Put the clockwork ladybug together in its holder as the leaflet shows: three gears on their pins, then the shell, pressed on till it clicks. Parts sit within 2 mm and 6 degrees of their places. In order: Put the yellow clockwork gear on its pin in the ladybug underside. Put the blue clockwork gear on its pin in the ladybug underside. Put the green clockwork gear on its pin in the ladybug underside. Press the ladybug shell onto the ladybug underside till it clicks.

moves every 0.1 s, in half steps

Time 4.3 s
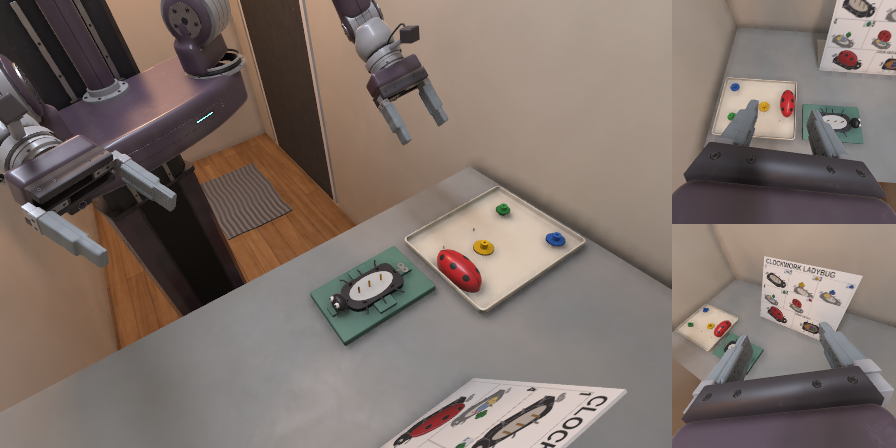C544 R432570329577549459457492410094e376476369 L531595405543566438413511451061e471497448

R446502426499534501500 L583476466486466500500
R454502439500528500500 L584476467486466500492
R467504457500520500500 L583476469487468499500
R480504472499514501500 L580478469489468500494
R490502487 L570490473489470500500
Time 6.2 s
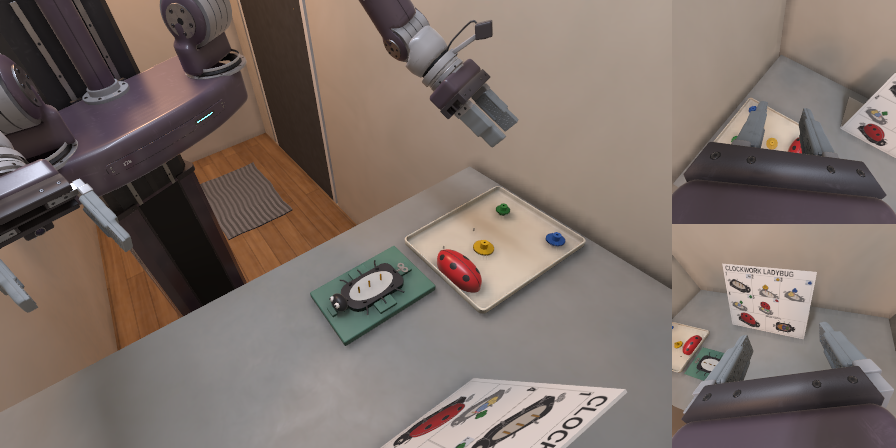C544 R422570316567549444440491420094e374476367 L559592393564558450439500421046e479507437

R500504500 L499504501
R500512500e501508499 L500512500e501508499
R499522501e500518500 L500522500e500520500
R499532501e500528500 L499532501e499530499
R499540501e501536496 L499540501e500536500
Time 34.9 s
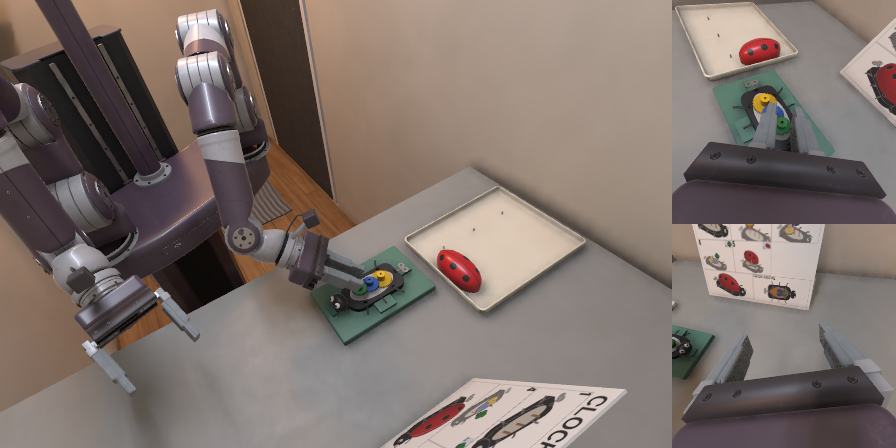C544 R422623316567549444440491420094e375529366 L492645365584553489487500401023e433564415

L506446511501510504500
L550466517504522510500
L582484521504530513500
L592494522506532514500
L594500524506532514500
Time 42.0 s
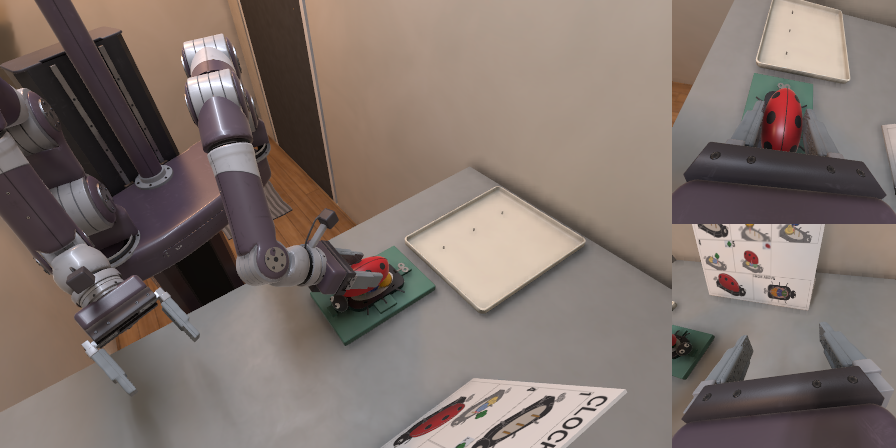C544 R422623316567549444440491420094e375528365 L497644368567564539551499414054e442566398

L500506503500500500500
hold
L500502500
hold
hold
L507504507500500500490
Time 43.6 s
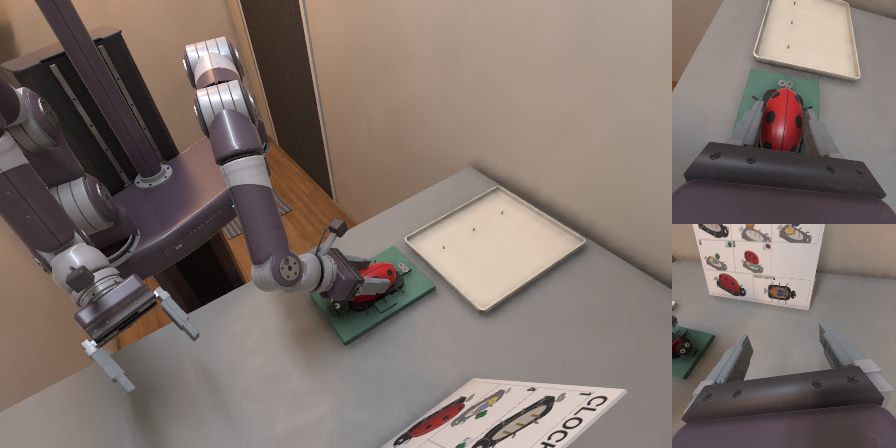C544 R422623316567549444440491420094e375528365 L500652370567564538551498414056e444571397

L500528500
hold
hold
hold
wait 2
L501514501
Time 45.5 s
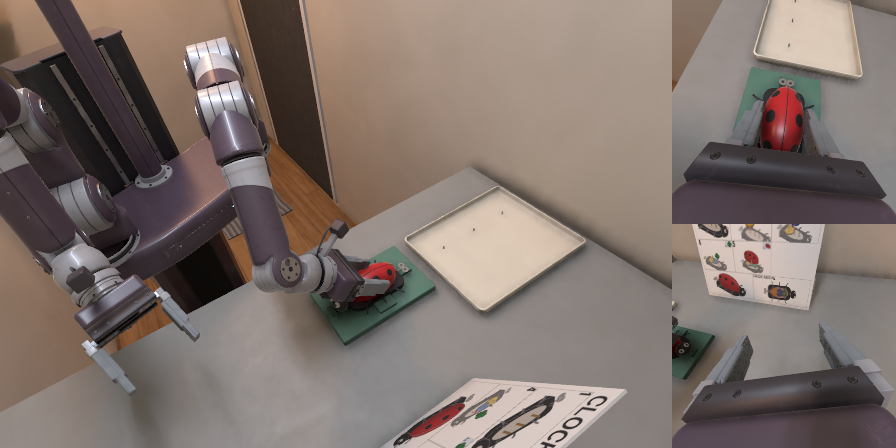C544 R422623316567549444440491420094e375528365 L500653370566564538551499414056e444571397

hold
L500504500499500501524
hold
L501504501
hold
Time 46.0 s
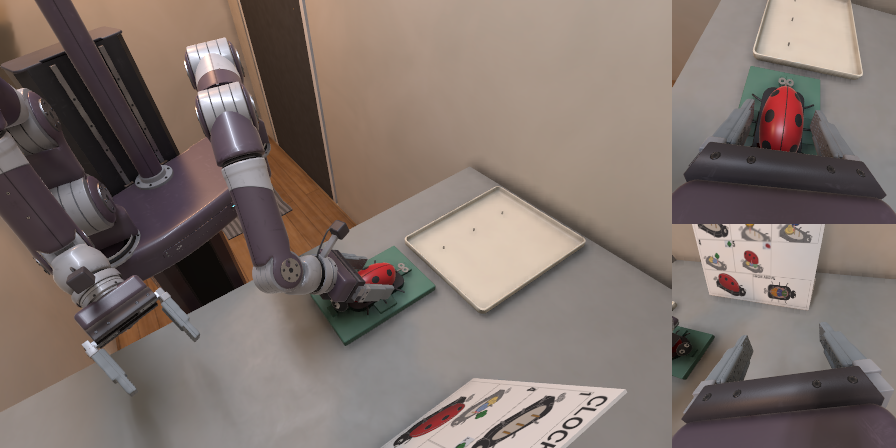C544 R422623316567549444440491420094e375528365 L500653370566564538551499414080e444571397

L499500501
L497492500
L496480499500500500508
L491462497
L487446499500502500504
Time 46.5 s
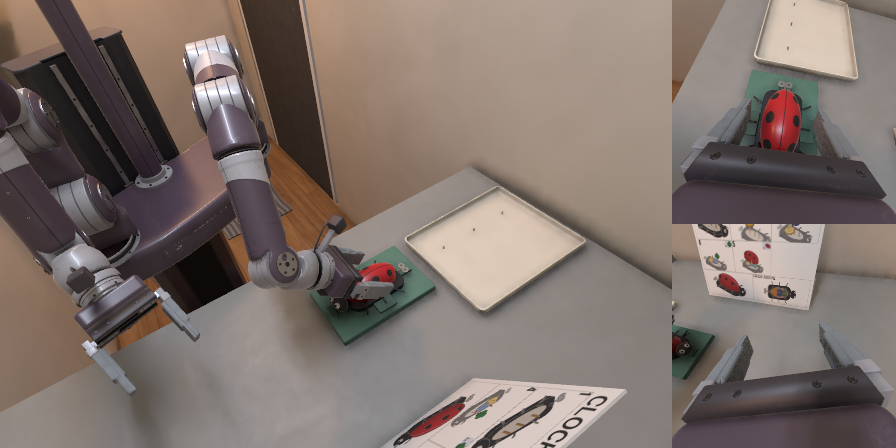C544 R422623316567549444440491420094e375528365 L499648369566565538551498414088e443568398

L473434508500508500500
L458430515500514500500
L445434522500520500500
L441440529501522501500
L445448528503520500500
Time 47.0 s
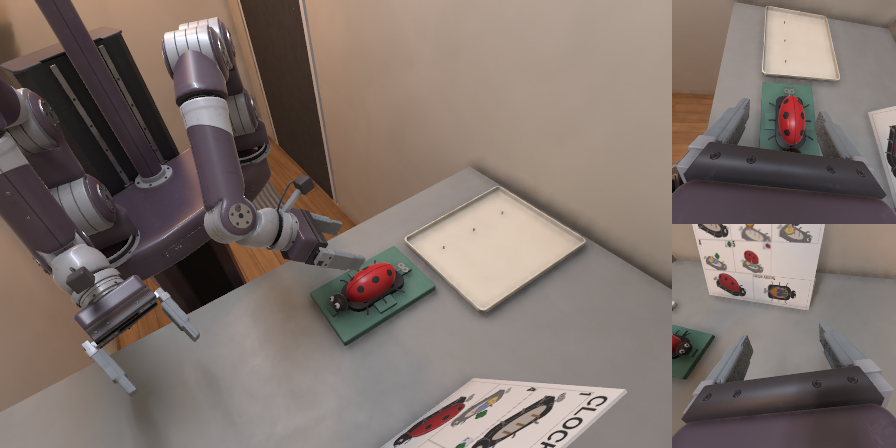C544 R422623316567549444440491420094e375528365 L487629374571565527537498407092e434551412

L455460523501516499500
L468474516501512501500
L482484510501506501500
L492494506
L497500503500500500500
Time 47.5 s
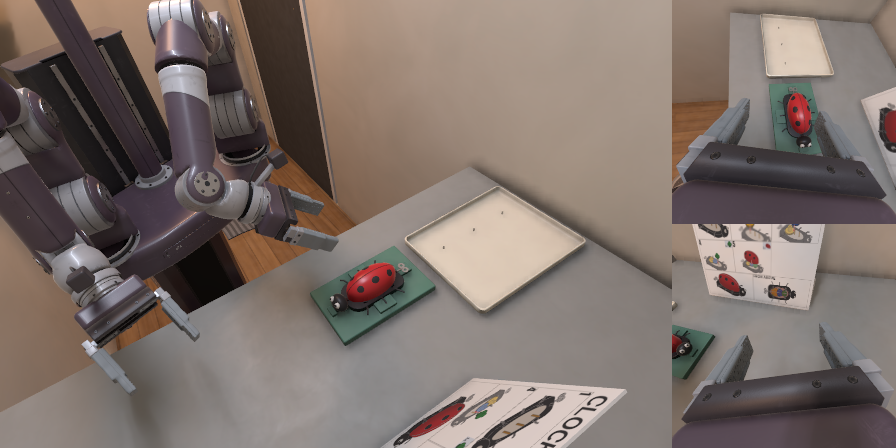C544 R422623316567549444440491420094e375528365 L479622378574564520527498404092e429544421

hold
hold
hold
hold
hold
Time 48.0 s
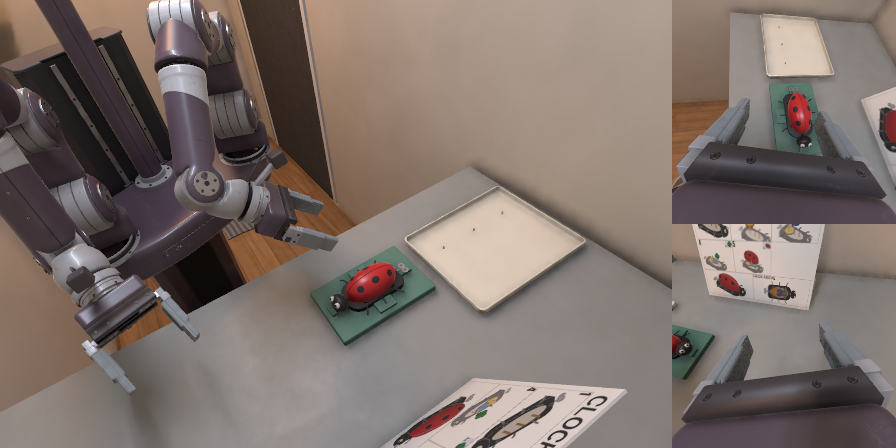C544 R422623316567549444440491420094e375528365 L479622378574564520527498404092e429544421

hold
hold
hold
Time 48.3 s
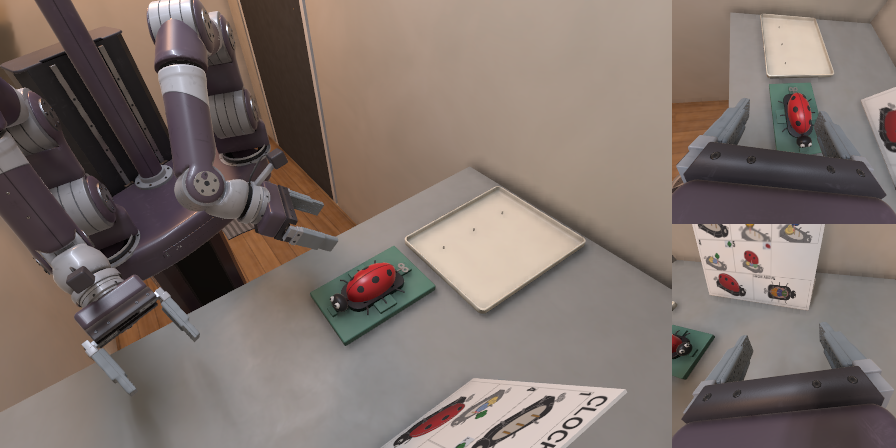C544 R422623316567549444440491420094e375528365 L479622378574564520527498404092e429544421

hold
hold
hold
hold
L500502500
done
